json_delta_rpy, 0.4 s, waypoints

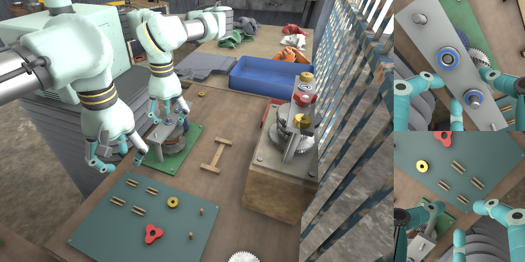R 353 -250 152, 0 0 -100, -99 -12 0, 44, tips 0 -30 146, 26 15 146, -26 15 146. L 350 -39 109, 0 0 -100, 100 -3 0, 45, tips 0 37 146, 21 -17 144, -21 -17 144. Base. Camera 620 -465 494, -29 69 -66, 93 37 -2

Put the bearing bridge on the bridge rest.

{"right": {"position": {"x": 0.0, "y": 0.2, "z": 0.0}, "thumb": {"thumb_x": 0.0, "thumb_y": 0.8, "thumb_z": 0.0}, "index": {"index_x": -0.6, "index_y": -0.1, "index_z": -0.1}, "middle": {"middle_x": -0.1, "middle_y": 0.0, "middle_z": -0.1}}, "left": {"position": {"x": 4.7, "y": 0.2, "z": 44.0}, "grip": 0.21, "thumb": {"thumb_x": 0.0, "thumb_y": -17.0, "thumb_z": -5.0}, "index": {"index_x": -7.8, "index_y": 9.6, "index_z": -4.0}, "middle": {"middle_x": 7.4, "middle_y": 10.6, "middle_z": -4.2}}, "base": {"forward": -0.1, "left": 0.2, "turn_left": 0.0}}
